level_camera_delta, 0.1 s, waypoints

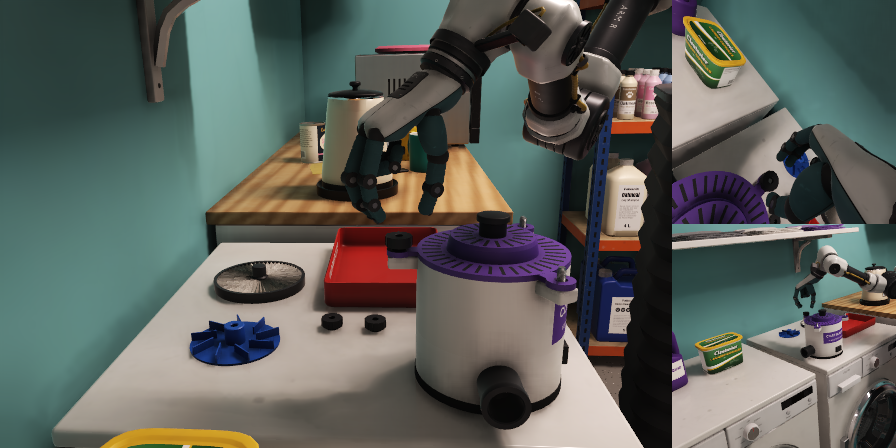R 63 156 591, 0 100 0, -96 0 -27, 40, tips 15 19 124, 24 74 125, 6 75 126, -10 40 66, -21 39 60. Base. Camera 354, -1 28 96, 100 3 0

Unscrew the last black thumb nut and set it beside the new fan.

R500514501499499500500t500500500i500500500m500501500r500500500l500500500 B500500500
